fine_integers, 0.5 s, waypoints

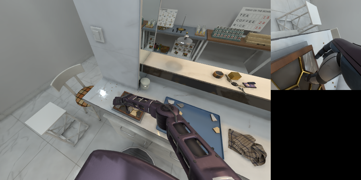R 395 302 39, 34 16 -93, -37 93 2, 28, tips 11 12 105, 11 67 105, 5 38 54, -9 35 48, -18 35 44. Base. Camera 120 30 688, 56 25 -79, 41 -91 0
39523,30230,3865,-5095,27152,1335,2779,1148,1195,10489,1147,6694,10498,541,3774,5420,-881,3539,4833,-1823,3467,4355,0,0,0

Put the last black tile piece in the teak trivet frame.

39585,28972,8000,-4651,27407,1173,2884,1240,1078,10388,1218,6760,10493,541,3674,5820,-881,3339,5133,-1823,3468,4555,-3,5,1
